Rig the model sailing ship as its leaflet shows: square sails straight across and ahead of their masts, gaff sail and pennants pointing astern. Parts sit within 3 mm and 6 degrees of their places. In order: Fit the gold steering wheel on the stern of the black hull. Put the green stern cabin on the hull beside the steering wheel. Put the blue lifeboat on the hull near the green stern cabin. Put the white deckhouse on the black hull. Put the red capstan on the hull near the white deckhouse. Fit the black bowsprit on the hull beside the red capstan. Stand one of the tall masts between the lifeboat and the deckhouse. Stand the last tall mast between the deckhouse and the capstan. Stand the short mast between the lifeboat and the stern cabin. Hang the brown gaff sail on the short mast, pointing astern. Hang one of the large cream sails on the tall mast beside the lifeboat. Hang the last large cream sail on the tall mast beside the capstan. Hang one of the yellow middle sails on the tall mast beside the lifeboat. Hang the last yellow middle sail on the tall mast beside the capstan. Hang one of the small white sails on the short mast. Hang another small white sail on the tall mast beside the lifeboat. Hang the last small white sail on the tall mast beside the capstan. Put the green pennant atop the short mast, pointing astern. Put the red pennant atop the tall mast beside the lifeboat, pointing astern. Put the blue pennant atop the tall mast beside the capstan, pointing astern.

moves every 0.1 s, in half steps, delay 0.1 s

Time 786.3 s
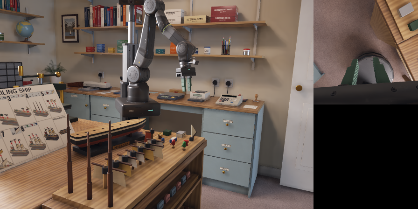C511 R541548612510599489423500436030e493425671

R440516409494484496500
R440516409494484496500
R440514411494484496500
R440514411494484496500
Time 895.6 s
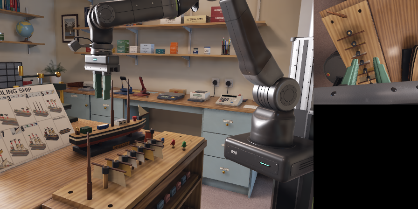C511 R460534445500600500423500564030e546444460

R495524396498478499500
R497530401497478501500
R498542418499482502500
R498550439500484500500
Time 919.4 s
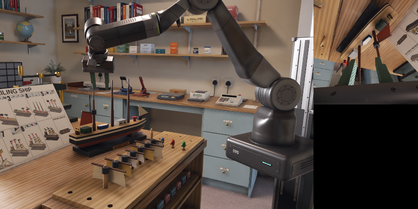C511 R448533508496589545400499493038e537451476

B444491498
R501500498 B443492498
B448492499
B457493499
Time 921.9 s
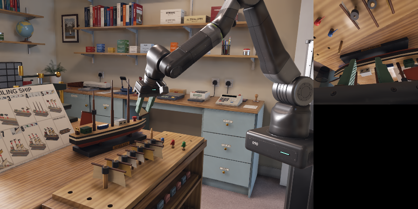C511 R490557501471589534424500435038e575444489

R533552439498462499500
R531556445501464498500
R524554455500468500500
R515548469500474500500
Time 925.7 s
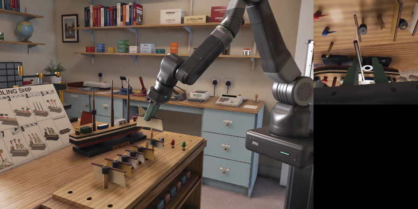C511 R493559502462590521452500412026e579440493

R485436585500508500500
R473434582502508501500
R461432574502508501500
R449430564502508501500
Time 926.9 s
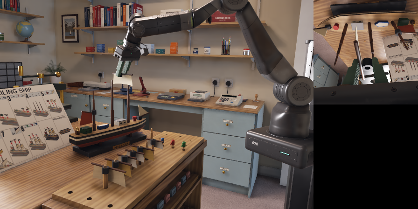C511 R459521537467590528439502421026e568447508

R473510507
R491516503500502500500
R500510500
hold
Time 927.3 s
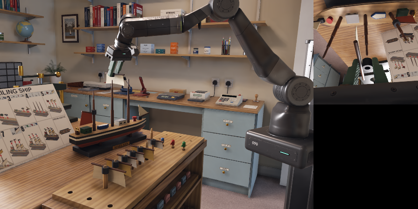C511 R452523539467590529436502423026e561453508

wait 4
R504498499
hold
hold
hold
R502504499
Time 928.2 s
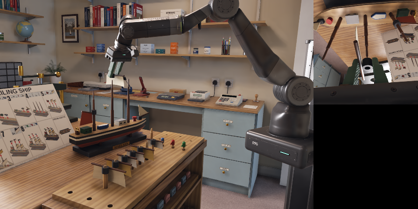C511 R452523538467590529436502423026e561453508

R502512499
R502518499
R502518499
R502526499
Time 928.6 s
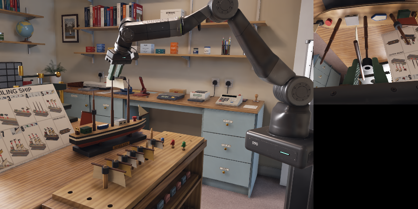C511 R452527538467590529436502423026e561453508

R502538499
R502556499
R504570499
R504582499
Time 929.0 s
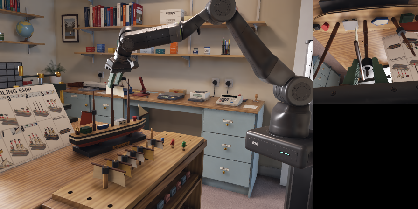C511 R452537538467590529436502423026e559455508

R502584501
R502576501
R502560499
R504540499
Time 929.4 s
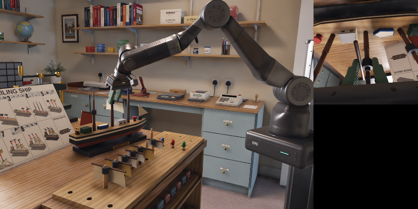C511 R452554538467590529436502423026e554461508

R504526499
R502518499
R502512499
R502504499
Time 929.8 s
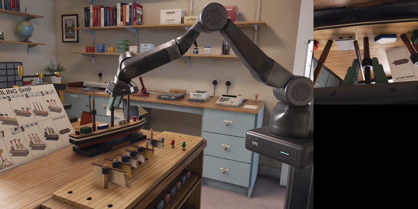C511 R452560538467590529436502423026e552464508

hold
hold
hold
R502498501500500500511
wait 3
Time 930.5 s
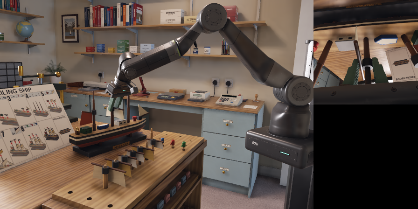C511 R452560538467590529436502423029e552464508

R502494499
R502480499
R504464499
R504448499
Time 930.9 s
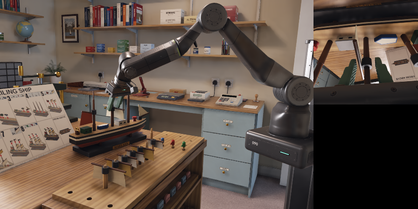C511 R452559538467590529436502423037e552463508

R502438499
R502422501
R504410501
R504398501
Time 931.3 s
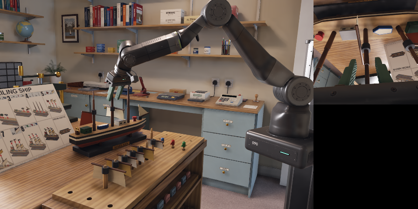C511 R452546538467590529436502423037e556459508

R504398495
R506412475500498500500
R511438449500496500500
R515478423500496500500
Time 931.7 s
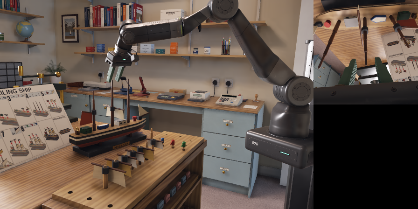C511 R453526536467590529437501422037e561453507

R517514407500494500500
R519534401500494500500
R519538401499494502500
R520542404499494502500
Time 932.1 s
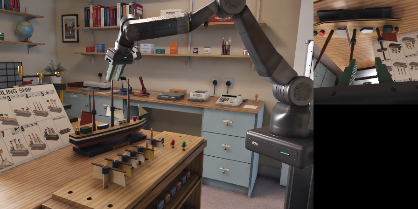C511 R456527518466590528440502420037e565450499

R520544406500494500500
R518544405498494499500
R518544403498494499500
R518542403500494500500
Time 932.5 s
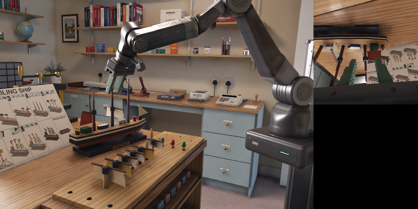C511 R459536497464590526443501418037e566451490

R518542403500494500500
R518544405498494501500
R518544405498494501500
R520542406500494500500
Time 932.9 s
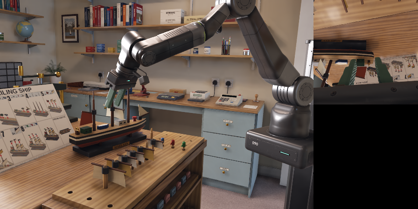C511 R463547474463590524447500415037e566455478

R518544405500494500500
R518542405498494499500
R517544407498494499500
R517546407499494502500
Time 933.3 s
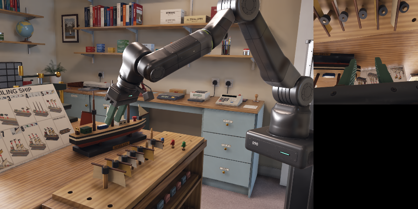C511 R466556456462590522451501413037e565460470

R516548411499494502500
R515548421498494499500
R514546433498496499500
R511542449500496500500
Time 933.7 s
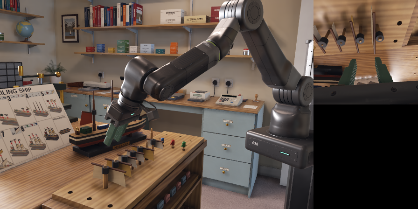C511 R469566437461590520454500411037e565468459

R509538463
R504532478
R503522490498498501500
R502512499
